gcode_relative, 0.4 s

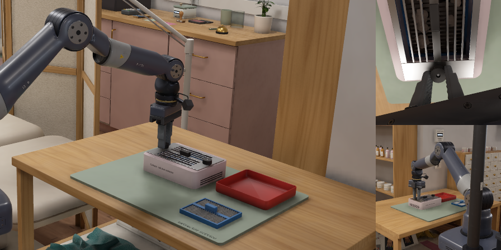R 669 -44 81, 0 1 -100, -93 -36 0, 23. Camera -476 -1352 688, 65 69 -30, 74 -67 6

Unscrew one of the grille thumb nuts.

G91 G1 X-0.3 Y-0.2 Z0.1 A-0.5 B-0.1 C47.7 S0.2
